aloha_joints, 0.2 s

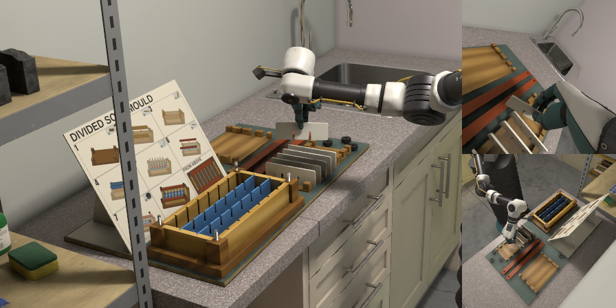R joints 21 55 67 10 -94 84, 348 -730 125, -2 -4 -100, -28 -96 4, 0, tips 15 39 124, 24 53 125, 6 54 125, -9 40 57, -21 41 52. Torso joints 451. Base. Camera 595 1069 815, -3 -92 -39, -100 6 -6
[0.359, 0.952, 1.175, 0.183, -1.640, 1.467, 0.00, 0.015, 0.039, 0.124, 0.024, 0.053, 0.125, 0.006, 0.054, 0.125, -0.009, 0.040, 0.057, -0.021, 0.041, 0.052, 0.451, 0.000, 0.000, 0.000]

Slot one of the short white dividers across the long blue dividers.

[0.379, 0.941, 1.212, 0.186, -1.577, 1.324, 0.00, 0.017, 0.055, 0.118, 0.021, 0.045, 0.122, 0.006, 0.047, 0.121, -0.010, 0.041, 0.056, -0.021, 0.041, 0.051, 0.451, 0.000, 0.000, 0.000]
